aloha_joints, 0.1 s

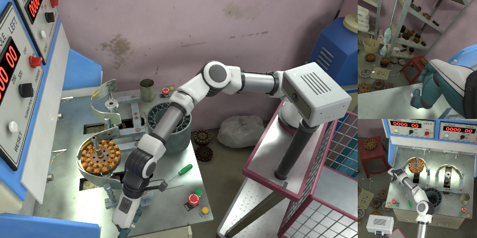R joints -37 73 62 63 -57 37 -6, 580 654 32, 0 0 -100, -9 100 0, 11, tips 17 28 105, 18 66 105, 6 44 73, -10 40 65. Camera 283 829 877, 38 -57 -73, -83 -56 0
[-0.643, 1.275, 1.075, 1.100, -1.002, 0.654, -0.100, 0.12, 0.017, 0.028, 0.105, 0.018, 0.066, 0.105, 0.006, 0.044, 0.073, -0.010, 0.040, 0.065]

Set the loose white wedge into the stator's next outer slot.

[-0.633, 1.289, 1.094, 1.104, -1.030, 0.659, -0.092, 0.11, 0.017, 0.028, 0.106, 0.017, 0.064, 0.108, 0.007, 0.044, 0.074, -0.010, 0.040, 0.067]
